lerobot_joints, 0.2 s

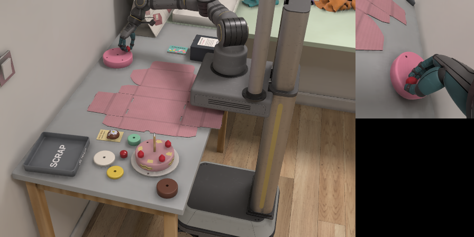R joints 65 89 78 63 -49 63 -70, 554 -177 54, 0 0 -100, 57 82 0, 15, tips 13 25 104, 18 52 105, 4 53 105. Torso joints 578. Base. Camera -126 1564 1120, 19 -76 -62, -97 -25 1
{"j1.pos": 65.1, "j2.pos": 89.5, "j3.pos": 77.8, "j4.pos": 63.0, "j5.pos": -48.8, "j6.pos": 62.7, "j7.pos": -70.3, "grip.pos": 19, "thumb_x.pos": 13.2, "thumb_y.pos": 24.8, "thumb_z.pos": 104.2, "index_x.pos": 18.0, "index_y.pos": 52.1, "index_z.pos": 105.4, "middle_x.pos": 3.7, "middle_y.pos": 53.3, "middle_z.pos": 105.3, "t1.pos": 578.0, "forward.pos": 0.0, "left.pos": 0.0, "turn_left.pos": 0.0}

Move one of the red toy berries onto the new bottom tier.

{"j1.pos": 65.1, "j2.pos": 89.5, "j3.pos": 77.8, "j4.pos": 62.9, "j5.pos": -48.8, "j6.pos": 62.7, "j7.pos": -70.3, "grip.pos": 1, "thumb_x.pos": 14.5, "thumb_y.pos": 32.9, "thumb_z.pos": 102.2, "index_x.pos": 17.2, "index_y.pos": 46.6, "index_z.pos": 103.6, "middle_x.pos": 3.5, "middle_y.pos": 51.1, "middle_z.pos": 104.5, "t1.pos": 578.0, "forward.pos": 0.0, "left.pos": 0.0, "turn_left.pos": 0.0}
